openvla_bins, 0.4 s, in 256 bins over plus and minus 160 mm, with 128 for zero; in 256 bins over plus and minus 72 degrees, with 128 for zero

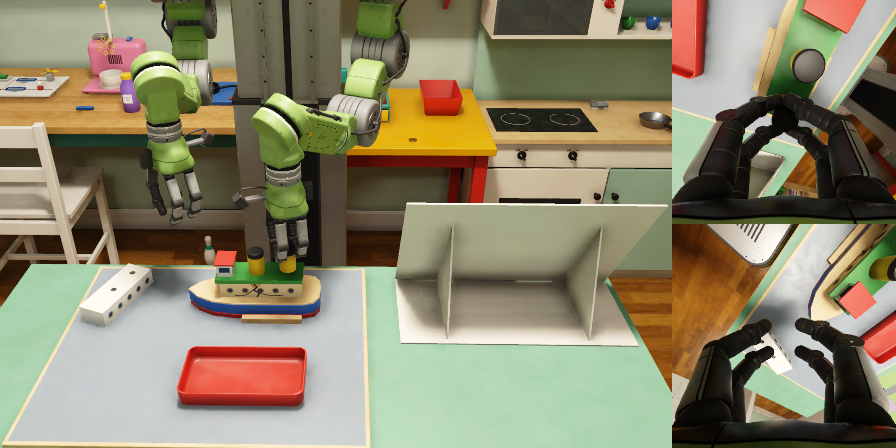R -297 -26 1246, 0 85 52, 65 40 -65, 25, tips 18 -20 146, 18 20 147, -18 20 147, -18 -21 147. L -88 51 1212, 1 85 52, -33 -49 80, 0, tips 20 6 144, 18 -9 146, -18 -6 145, -18 7 145. Base. Camera 1585, 0 -85 -52

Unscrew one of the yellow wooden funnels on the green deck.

128 128 128 128 128 128 51 128 128 128 128 128 128 128 128 128 128 128 128 128 128 128 128 154 144 45 128 136 130 128 117 131 128 118 131 128 139 130 128 128 128
